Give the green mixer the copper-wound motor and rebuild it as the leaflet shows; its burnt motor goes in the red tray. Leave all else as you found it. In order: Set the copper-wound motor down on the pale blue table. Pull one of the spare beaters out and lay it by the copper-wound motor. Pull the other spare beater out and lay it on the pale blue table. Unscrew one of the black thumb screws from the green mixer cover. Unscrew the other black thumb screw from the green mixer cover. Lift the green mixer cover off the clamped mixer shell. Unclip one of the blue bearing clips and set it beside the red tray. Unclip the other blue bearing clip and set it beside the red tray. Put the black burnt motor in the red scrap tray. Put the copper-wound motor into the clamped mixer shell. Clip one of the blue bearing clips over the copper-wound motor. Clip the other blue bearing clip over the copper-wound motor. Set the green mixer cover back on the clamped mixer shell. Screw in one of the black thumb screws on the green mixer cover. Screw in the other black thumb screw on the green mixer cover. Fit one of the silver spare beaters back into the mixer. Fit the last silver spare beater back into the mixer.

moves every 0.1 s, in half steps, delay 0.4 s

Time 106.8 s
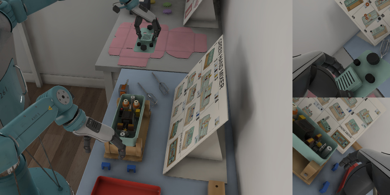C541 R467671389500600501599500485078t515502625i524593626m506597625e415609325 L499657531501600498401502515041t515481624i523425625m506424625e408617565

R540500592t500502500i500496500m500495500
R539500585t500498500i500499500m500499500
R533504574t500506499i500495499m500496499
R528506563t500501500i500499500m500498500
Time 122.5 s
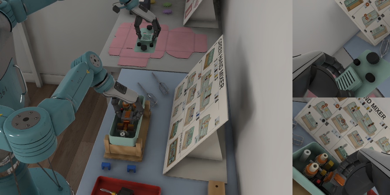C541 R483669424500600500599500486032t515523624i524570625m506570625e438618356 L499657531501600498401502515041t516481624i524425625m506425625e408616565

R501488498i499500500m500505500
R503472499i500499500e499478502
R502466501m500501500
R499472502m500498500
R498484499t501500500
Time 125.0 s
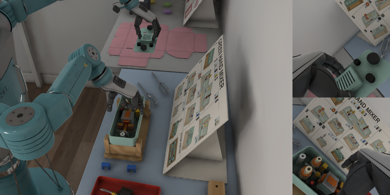C541 R482663422500600500599500487059t515494624i515592625m506543574e437614354 L499657531501600498401502515041t515481624i524425626m507425626e408616565

R467500428t500511492i500498499e453496434
R464504423t500504499i500499500
R464508423t500504499i501494498m500500499
R471522434499502502500t501500500i500497500m501500500
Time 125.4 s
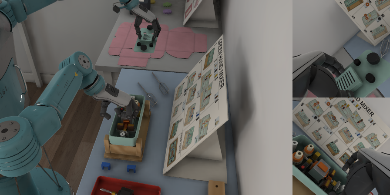C541 R477663412500600500599500486033t516512614i516576609m506543574e432615344 L499657531501600497401502515041t515481624i524425626m507425626e408616565

R478540452t501503499
R487554473t501505499i501495499m500500499
R496556490t500502500i500501500m499500500
R499550497
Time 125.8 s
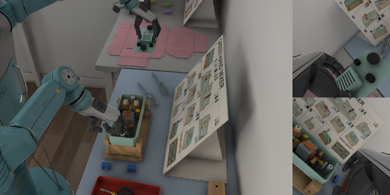C541 R470664396500600500599500486022t516520607i517571607m506543574e420616329 L499657531501600497401502515041t515481624i524425626m507425626e408616565

R500542500m500500501e502512501
R500534500
R500526500
R500518500
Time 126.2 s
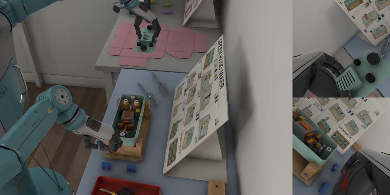C541 R467674389500600500599500485016t517524606i518567607m506543573e415621324 L499657531501600498401502515041t515481624i524425626m507425626e408616565

hold
hold
R500502500
R498516499500498500500
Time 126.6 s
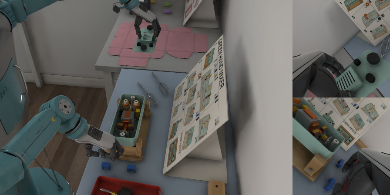C541 R467681389500600500599500485019t517523606i517570607m506543574e415623325 L499657531501600498401502515041t515481624i524425626m507424626e408616565

R497532497500496500500
R499536497500496500500
R499530497
R500518500
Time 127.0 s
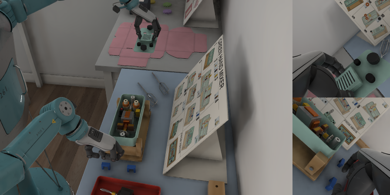C541 R467683389500600500599500485019t517523606i517570607m506543574e415624325 L499657531501600498401502515041t515481624i524425626m507425626e408616565

hold
hold
hold
Rt501505500i501495501
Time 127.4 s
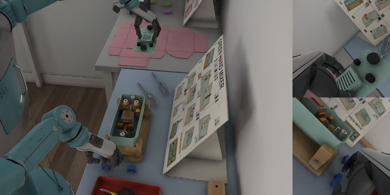C541 R467689388500600500599500487019t517523606i517570607m506543574e414627324 L499657531501600498401502515041t515481624i524425626m507425626e408616565

hold
Ri500495500
Rt500502500i500495500
Rt500498500i500499500
Rt500500499i501497498m500500499
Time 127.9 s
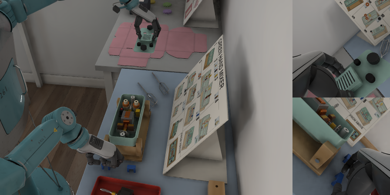C541 R467690388500600500599500487015t517526607i518568608m506543574e414628325 L499657531501600498401502515041t515481624i524425626m507425626e408616565

Rm500500498
Rt500504499i500496499m500500497
Rt500504499
Ri500495499m500500498
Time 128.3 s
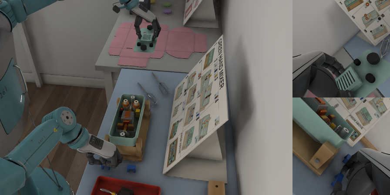C541 R467690388500600500599500487013t517526607i518565608m506543574e414627325 L499657531501600498401502515041t515481624i524425626m507424626e408616565

Rt500505498i501494497m500500498
R500488500t500505498i501493497
R500464500t500506498i501492497m500500498
R500436500
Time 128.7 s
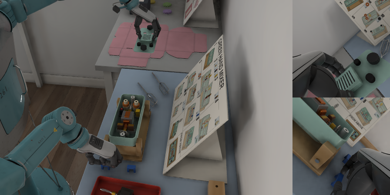C541 R467690388500600500599500487011t517528606i517564608m506543571e414627324 L499657531501600498401502515041t515481624i524425626m507424626e408616565

R500414500t501507496i502491496e496458494
R501404507e504452502
R507406520t500509496i502490496m500501499e516454513
R517428544
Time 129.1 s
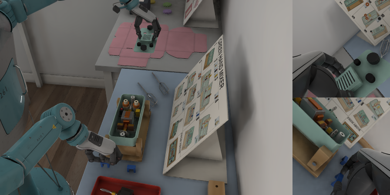C541 R467685388500600500599500487011t517528607i517564608m506543569e414626324 L499657531501600498401502515041t515481624i524425626m507424626e408616565

R530460570t500510496i502489495m500500498
R537486590500502500500
R539498596t501511495i502488494m500500499
R539500596e561494589
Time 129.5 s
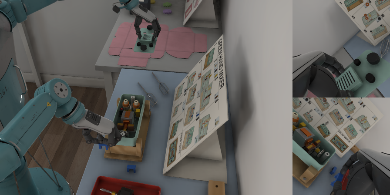C541 R468665391500600500599500487011t518528607i518564609m506544568e415617325 L499657531501600498401502515041t515481624i524425626m507424626e408616565

R537500595500502500500t501512494i501487493m500501499e552490595
R536500592e543494591
R535506590t501513493i502486492m500500499e535504585
R527518567e523510565
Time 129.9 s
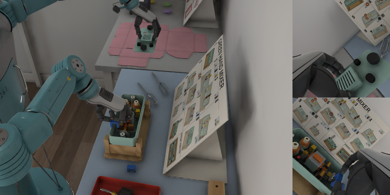C541 R475662410499600500599501486011t518528607i519564609m506544566e429615340 L499657531501600498401502515041t515481624i524425626m507424626e408616565

R515530536t501515493i503485492m500500499
R506528513
R499516502503500499500t501516492i502484491m500500498
R500504500
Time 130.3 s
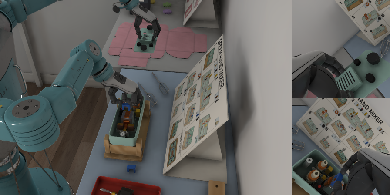C541 R483663429499600500599501485012t518528607i518564609m506545565e439614360 L499657531501600498401502515041t515481624i524425626m507424626e408616565

hold
hold
R499502497500508500500
R500506496498514499500
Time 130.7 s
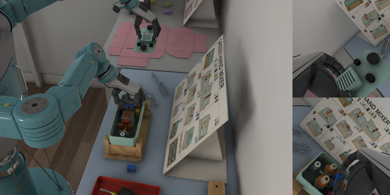C541 R484668432499600500599501485011t519528607i522564609m506545564e440616365 L499657531501600498401502515041t515481624i524425626m507424626e408616565

R500510496498514499500
R500514496497512501500
R501520498499508502500
R500522500
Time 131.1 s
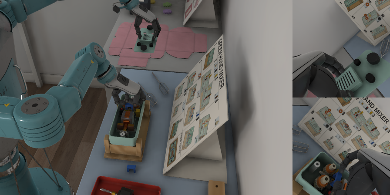C541 R484668432499600501598501482011t519528607i523564609m506544563e441616365 L499657531501600498401502515041t515481624i524425626m507424626e408616565

R500514500
hold
hold
Rt501512494i497486492
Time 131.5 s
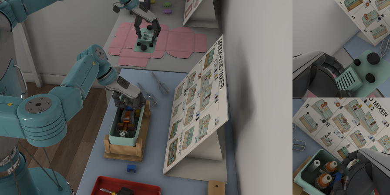C541 R484672431499600500597501474011t519528607i523564609m506544563e441618367 L499657531501600498401502515041t515481624i524425626m507424626e408616565

R500500500t501504498i499495498
R500498500500494500500t500499500i501500500
R499494502501488498500t499498500i502501500
R500492504501484498500t499497500i501503500
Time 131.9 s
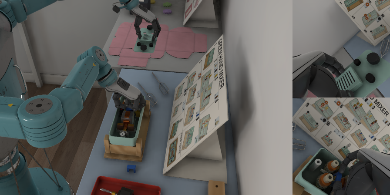C541 R484672431499600500597501474011t519528607i523564609m506544563e441619367 L499657531501600498401502515041t515481624i524425626m507424626e408616565

R500492504501486498500i501504500m500500501
R499496502500492500500t499500499i498503499m500499505
R499498502m500498507
Ri497500499m500499507
